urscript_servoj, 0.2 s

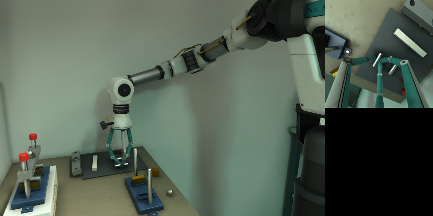R joints 10 73 -25 90 -108 74 -82, 416 -498 12, 3 0 -100, -1 -100 0, 8, tips 0 -16 198, 5 6 198, -3 6 199. Torso joints 440. Base. Camera 582 363 416, -36 -91 -21, -93 36 0
servoj([0.1673, 1.2785, -0.4305, 1.5658, -1.8803, 1.2871, -1.4354])
rq_move(244)
set_thumb([0.000, -0.016, 0.198])
set_index([0.005, 0.006, 0.198])
set_middle([-0.003, 0.006, 0.199])
set_torso([0.440])
set_base([0.000, 0.000, 0.0000])

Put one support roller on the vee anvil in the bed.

servoj([0.1691, 1.3374, -0.4085, 1.6480, -1.8479, 1.3145, -1.3815])
rq_move(235)
set_thumb([0.000, 0.000, 0.192])
set_index([-0.015, -0.009, 0.187])
set_middle([0.017, -0.011, 0.187])
set_base([0.000, 0.000, 0.0001])
